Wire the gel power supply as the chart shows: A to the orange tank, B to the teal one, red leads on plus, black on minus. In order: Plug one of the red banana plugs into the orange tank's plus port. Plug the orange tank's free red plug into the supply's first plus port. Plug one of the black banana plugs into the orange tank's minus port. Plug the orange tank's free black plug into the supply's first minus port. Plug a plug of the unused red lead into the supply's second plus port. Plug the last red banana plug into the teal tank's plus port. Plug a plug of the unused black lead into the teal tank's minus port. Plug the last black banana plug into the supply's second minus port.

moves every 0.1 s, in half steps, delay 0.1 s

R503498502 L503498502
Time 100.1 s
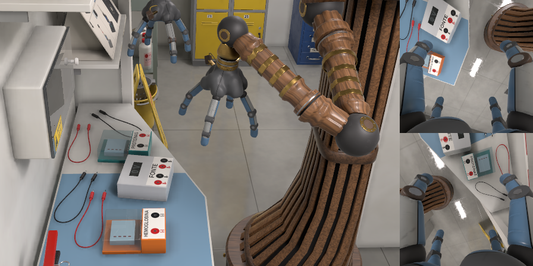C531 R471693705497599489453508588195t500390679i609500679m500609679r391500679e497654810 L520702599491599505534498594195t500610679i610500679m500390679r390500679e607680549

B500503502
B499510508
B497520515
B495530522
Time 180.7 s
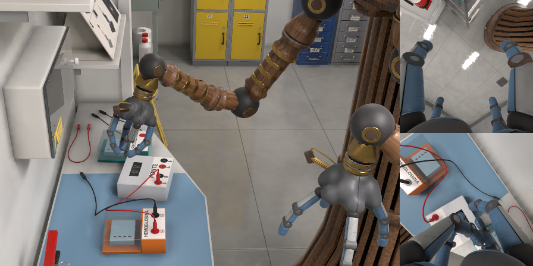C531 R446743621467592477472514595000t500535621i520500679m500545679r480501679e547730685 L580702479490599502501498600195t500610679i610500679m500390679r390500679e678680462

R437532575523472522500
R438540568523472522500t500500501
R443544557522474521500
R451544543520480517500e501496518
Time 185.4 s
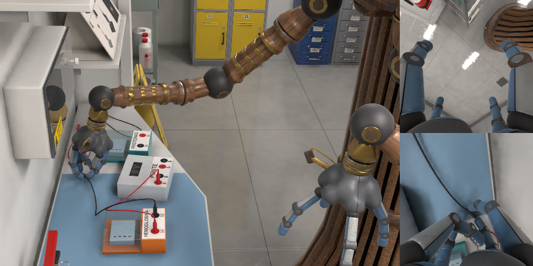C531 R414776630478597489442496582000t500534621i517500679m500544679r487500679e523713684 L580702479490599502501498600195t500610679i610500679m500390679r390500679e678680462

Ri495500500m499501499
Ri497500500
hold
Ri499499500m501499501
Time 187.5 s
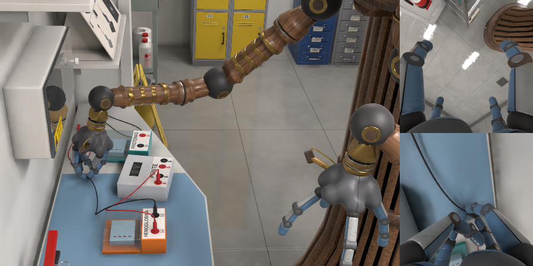C531 R414776630478597489442496582000t500534622i511500678m500546679r489500678e523713684 L580702479490599502501498600195t500610679i610500679m500390679r390500679e678680462

Ri488500494m502494499r513499493
Rt500500499i487501492m501496499r513500492
R503496502t500499498i487502492m499498499
R508490503
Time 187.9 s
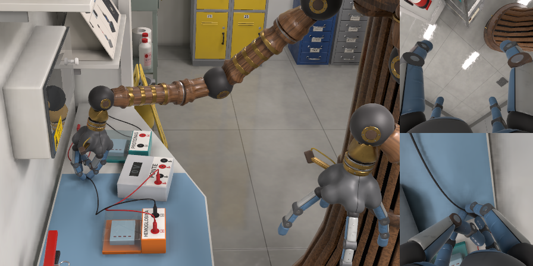C531 R414776630478597489442496582000t500535621i511499679m502542679r490499678e523713684 L580702479490599502501498600195t500610679i610500679m500390679r390500679e678680462

R514478505499500502500t500499500i491502495m497505501r509501495
R521468508499500504500t500500501i487502492r513501492
R530460510498500509500i487502492m499503501
R537452510499500512500r513499492
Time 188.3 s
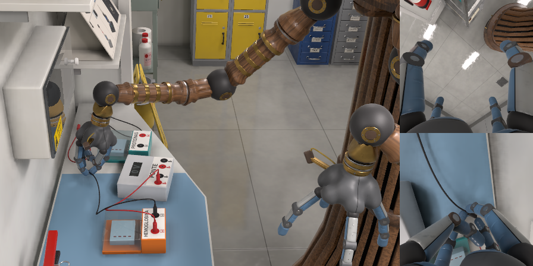C531 R418771631476596489442495582000t500534621i511501678m499546679r490501678e526715686 L580702479490599502501498600195t500610679i610500679m500390679r390500679e678680462

R542442511499500514500t500500501m501499500r513498492e546530519
R539438511498502516500i487500492r513497492e541526518
R532442511500500510500
R523444509498502503500
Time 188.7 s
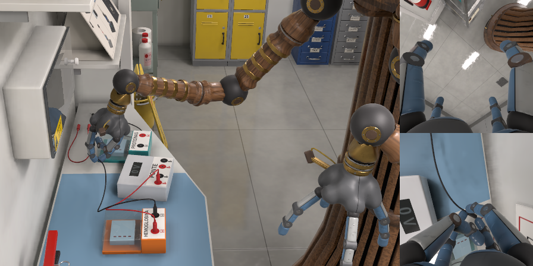C531 R426758633465593488444490582000t500534622i511500678m500545679r490500678e537722690 L580702479490599502501498600195t500610679i610500679m500390679r390500679e678680462

R530438510484518501500
R545432510469534502500
R563438509460540500500
R574448507456544500500e581544478
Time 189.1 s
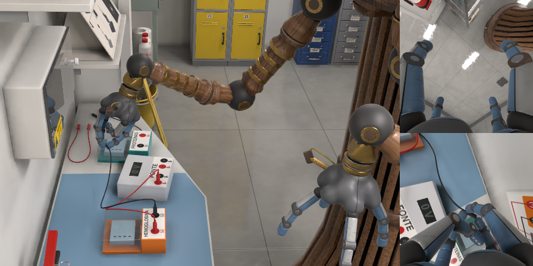C531 R434745634460590480458502591000t500534622i511500678m500545679r490500678e544727690 L580702479490599502501498600195t500610679i610500679m500390679r390500679e678680462

R579462504452544497500
R582476503452542495500
R582488500452538492500
R581496498453536490500
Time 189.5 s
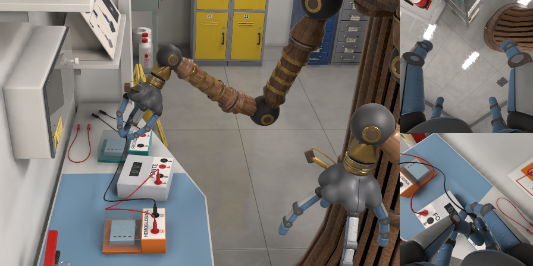C531 R451737634453580463489536593000t500534622i511500678m500545679r490500678e565737682 L581702479490599502501498600195t500610679i610500679m500390679r390500679e678680462

R580504499454534489500
R578508498454532489500
R578514498452530487500
R580520496452528485500e614496422
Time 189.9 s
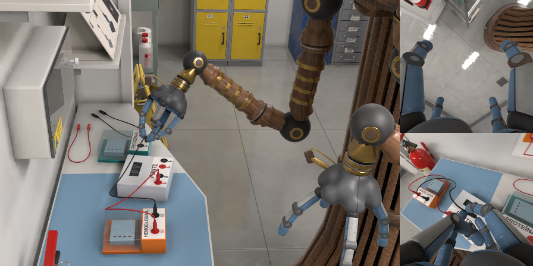C531 R470737632447567448517569570000t500534622i511500678m500545679r490500678e597743660 L580702479490599502501498600195t500610679i610500679m500390679r390500679e678680462

R577526497453526483500e608486428
R568532498457522484500
R554532500468516486500
R538530498
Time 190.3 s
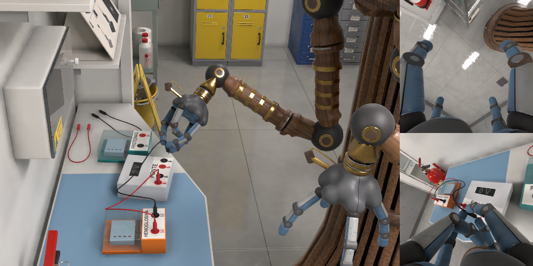C531 R484743631444556439534583544000t500534622i511500678m500545679r490500678e614740648 L581702479490599502501498600195t500610679i610500679m500390679r390500679e678680462

R523524499e522488467
R510512500500500500500
R503504502
hold
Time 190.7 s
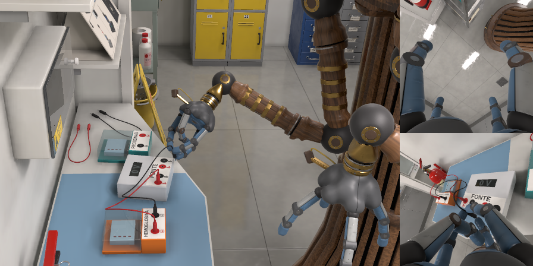C531 R488747630444554438536584540000t500534622i511500678m500545679r490500678e621737640 L580702479490599502501498600195t500610679i610500679m500390679r390500679e678680461

hold
hold
hold
Ri490501495m500495500r509500495
R500500503i488501493r512500493
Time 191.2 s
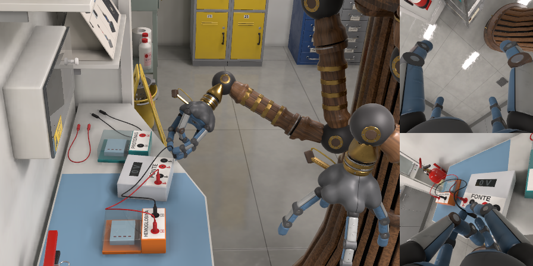C531 R488747630444555438537584541000t500534622i511500678m500545679r490500678e621737640 L580702479490599502501498600195t500610679i610500679m500390679r390500679e678680462

Rt500500498i487502492
Rm500494499r513500492
Rm500493499
hold
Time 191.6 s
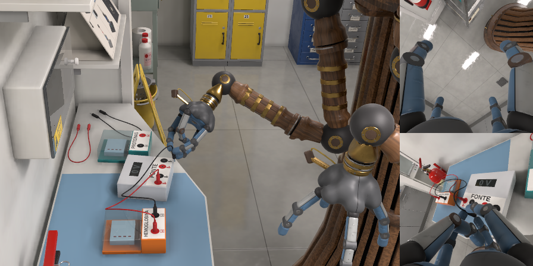C531 R488747631444555438537584541000t500534620i511500678m500539679r490501678e621737640 L580702479490599502501498600195t500610679i610500679m500390679r390500679e678680462

hold
hold
Rt500500502i494500497m500503500r506499497
Ri489500494m500506500r510499495
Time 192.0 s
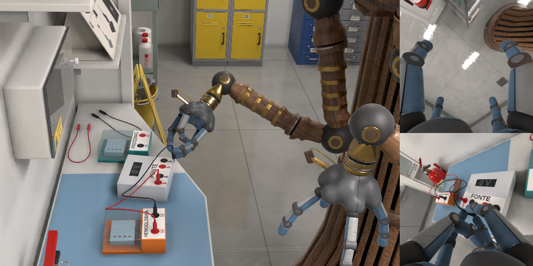C531 R488747631444555438537584541000t500534620i511500678m500537679r490500678e621737640 L580702479490599502501498600195t500610679i610500679m500390679r390500679e678680462

Ri488500493m500507499r512499493
Rt500500499i487500492m500503500r513499492
Rt500500498m500499500
Rt500500499i487501492
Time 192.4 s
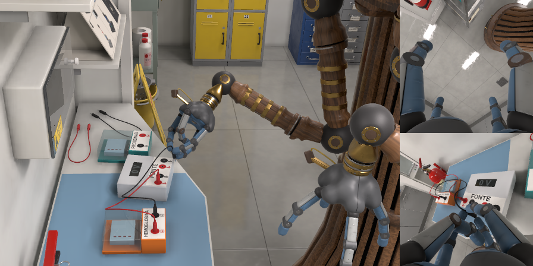C531 R488747631444555438537584541000t500534622i511500678m500543678r490500678e621737640 L580702479490599502501498600195t500610679i610500679m500390679r390500679e678680462

R498498499
R483500480
R466500462
R457504454
